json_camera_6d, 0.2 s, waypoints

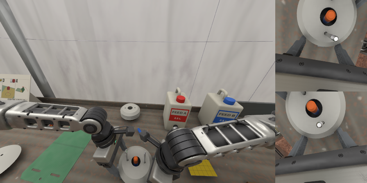R 48 283 322, -26 78 57, 45 -43 78, 77. L -66 264 356, 29 86 41, -18 47 -86, 76. Base. Camera 459, 0 -88 -48
{"right": {"position": [0.048, 0.283, 0.322], "rotation": [-0.857, -0.459, 0.234, 0.445, -0.431, 0.785], "gripper": 0.077}, "left": {"position": [-0.066, 0.264, 0.356], "rotation": [0.940, -0.175, -0.293, -0.181, 0.471, -0.863], "gripper": 0.076}, "base": [0.000, 0.000, 0.000]}

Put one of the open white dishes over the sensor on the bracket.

{"right": {"position": [0.043, 0.297, 0.331], "rotation": [-0.859, -0.467, 0.211, 0.431, -0.435, 0.791], "gripper": 0.075}, "left": {"position": [-0.061, 0.281, 0.361], "rotation": [0.934, -0.185, -0.307, -0.190, 0.472, -0.861], "gripper": 0.075}, "base": [0.000, 0.000, 0.000]}
